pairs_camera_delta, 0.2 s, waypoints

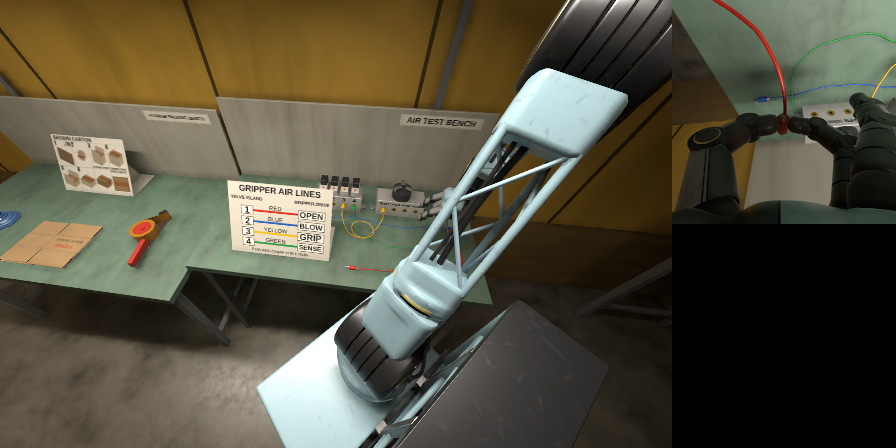R 428 -28 962, 8 40 92, -95 -25 18, 9, tips 0 -18 158, 30 94 177, 0 14 160, -30 94 176. Base. Camera 1709, 0 -66 -75

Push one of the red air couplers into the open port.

position x=-43 y=-1 z=+47 rotation rx=+3.7 ry=-5.7 rz=-2.7 grip=-9 thumb thumb_x=+0 thumb_y=+16 thumb_z=-10 index index_x=+0 index_y=-1 index_z=+1 middle middle_x=+0 middle_y=-28 middle_z=-20 ring ring_x=+0 ring_y=-1 ring_z=+0 | base forward=+0 left=+0 turn_left=+0.0
